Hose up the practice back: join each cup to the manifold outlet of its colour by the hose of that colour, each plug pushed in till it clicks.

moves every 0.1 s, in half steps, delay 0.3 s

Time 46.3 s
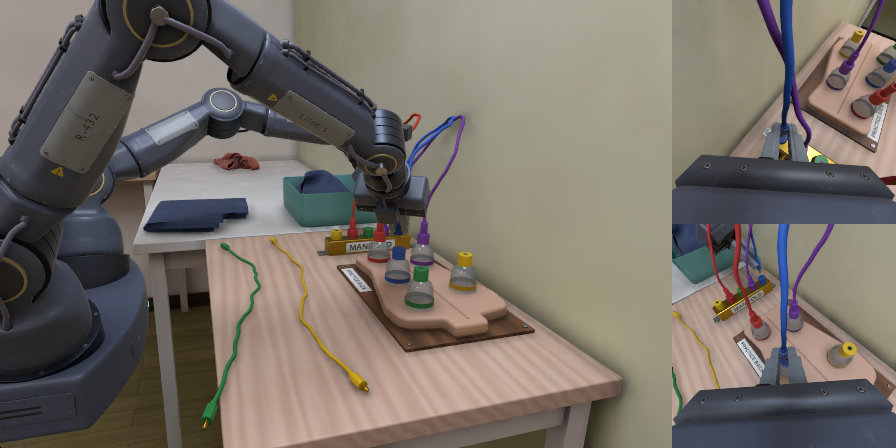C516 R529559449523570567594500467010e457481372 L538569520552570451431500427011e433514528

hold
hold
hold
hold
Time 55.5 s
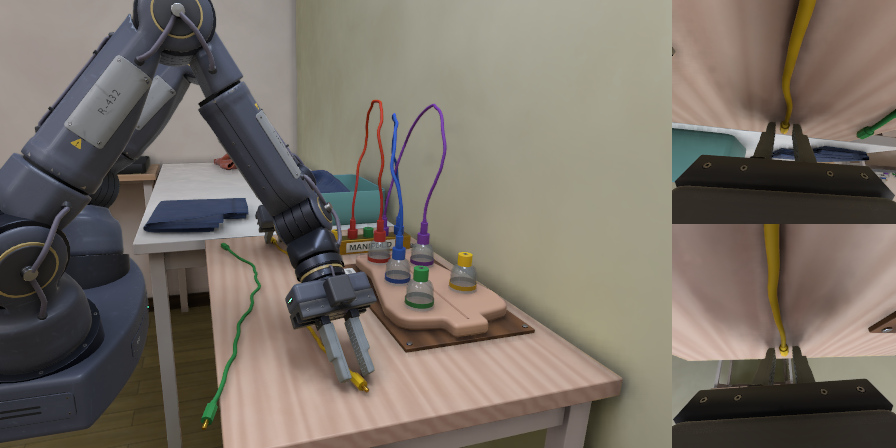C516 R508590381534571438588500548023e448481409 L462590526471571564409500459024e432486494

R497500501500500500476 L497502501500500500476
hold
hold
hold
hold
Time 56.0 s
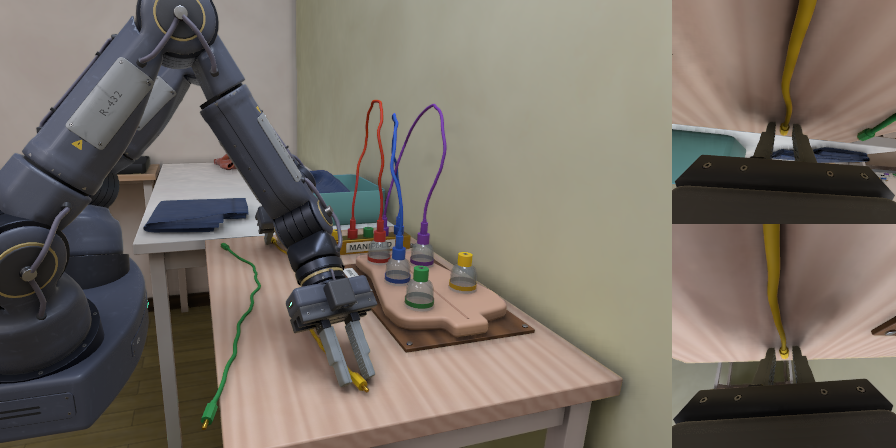C516 R509591380534571438588500548023e449482409 L462591526471571564409500459024e432486494

hold
hold
hold
R500492500504500500500 L498494499497500497500
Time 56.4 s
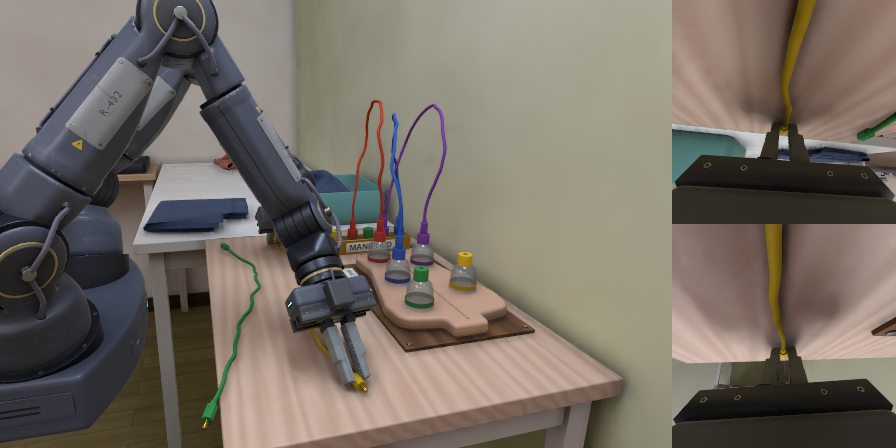C516 R508591380534571438588500548011e449482409 L462591526471571564409500459012e432486494

R499482502509502500500 L498484499493498495500
R498466504517506501500 L502466496487498490500
R499452506523510502500 L502452495481496487500
R507440510531512503500 L507440494475496482500
R517432516535514505500 L513432495471494481500
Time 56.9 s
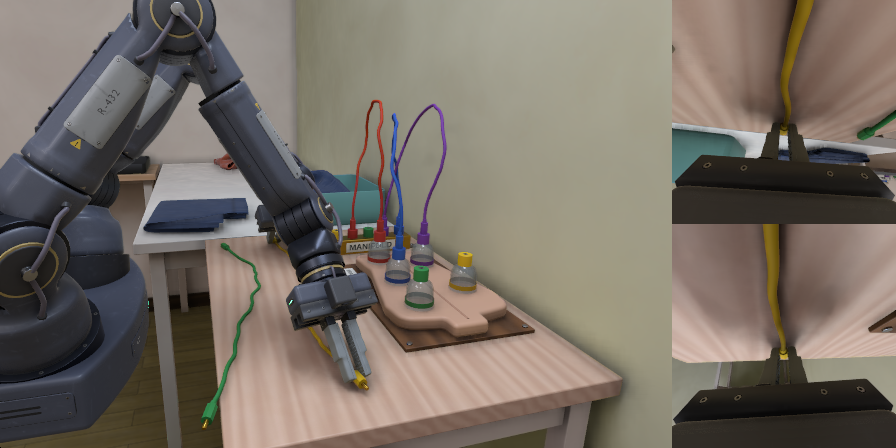C516 R509589381533572440588499547011e448480407 L462589526472572563409500459011e430485495

R529428524536516503500 L519428495469494480500
R538428528536516503500 L525426498469496482500
R542428529536514503500 L527426499469496482500
R546428529538514504500 L527426499469494480500
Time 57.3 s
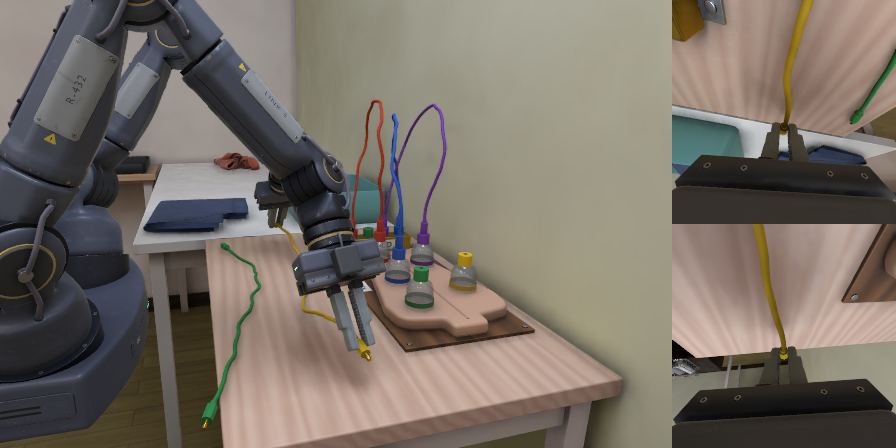C516 R510578383528584453592492539011e443472390 L464578525479584549410503456011e417477501

R546428529538514504500 L527428499471494481500
R546430529536514503500 L526428501471494481500
R545432533536514503500 L529432500469496480500
R544442535536514503500 L528442497469496480500
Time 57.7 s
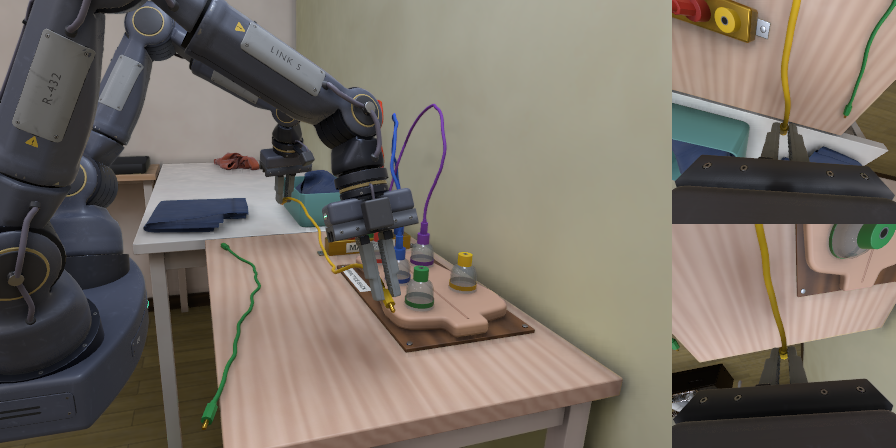C516 R519563389522594473595485526011e442471379 L469563525490595529413505452011e405473506

R547452543538516504500 L533456490469496480500
R548468550536516503500 L535472485471494481500
R546482560536514503500 L539488482471494481500
R545492566536514503500 L540498478469494480500
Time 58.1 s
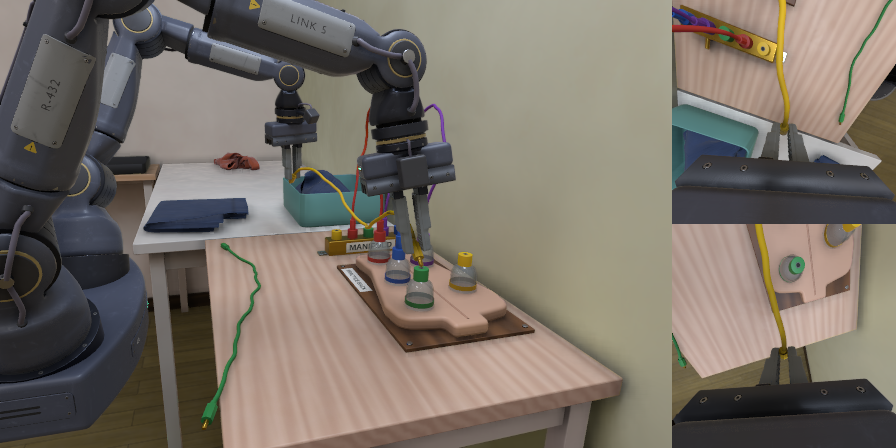C516 R529550395518598496598483512011e445473375 L475550524502600508415506448011e398472509

R548496569537514501500 L543508477469496480500
R549500572537514501500 L544514476469496480500
R550506570537514501500 L544524476471494481500
R551514573538516504500 L544536474469494480500
